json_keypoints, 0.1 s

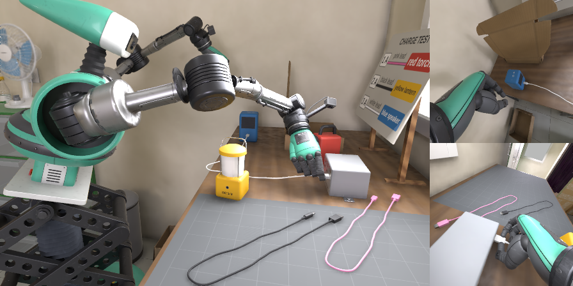R 670 -332 37, 32 -24 -92, -54 -84 3, 4, tips 15 33 107, 18 59 108, 7 46 62, -10 43 56, -22 42 51. L 564 181 250, -5 -9 -100, -98 -21 6, 0, tips 15 -37 125, 16 -57 126, 6 -44 74, -10 -40 66, -21 -39 59. Base. Camera 183 -909 351, 30 91 -29, 95 -32 -1
{"right": {"points": [631.7, -303.0, 146.7, 676.7, -321.9, 36.4, 663.5, -342.4, 37.2], "thumb": [15.4, 33.1, 106.7], "index": [18.1, 59.4, 108.2], "middle": [6.6, 45.6, 62.1], "ring": [-10.0, 43.3, 56.1], "little": [-22.3, 42.2, 50.9]}, "left": {"points": [569.5, 191.7, 369.0, 554.2, 179.0, 250.2, 573.7, 183.2, 248.9], "thumb": [15.1, -37.1, 124.7], "index": [16.4, -56.7, 125.9], "middle": [6.2, -43.6, 74.3], "ring": [-9.8, -40.5, 65.8], "little": [-21.3, -39.0, 59.4]}, "base": [0.0, 0.0, 0.000]}

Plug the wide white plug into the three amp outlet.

{"right": {"points": [630.7, -303.5, 146.3, 674.7, -324.1, 36.1, 663.9, -340.9, 36.7], "thumb": [17.9, 46.1, 100.3], "index": [20.6, 46.4, 100.2], "middle": [6.6, 45.6, 62.2], "ring": [-10.0, 44.0, 55.2], "little": [-22.0, 42.2, 51.0]}, "left": {"points": [571.6, 191.2, 368.2, 556.1, 178.5, 249.5, 575.6, 182.7, 248.2], "thumb": [15.3, -37.1, 124.7], "index": [16.5, -56.4, 125.9], "middle": [6.2, -43.5, 74.0], "ring": [-10.0, -40.5, 66.2], "little": [-21.2, -39.5, 58.9]}, "base": [0.3, -0.1, 0.001]}
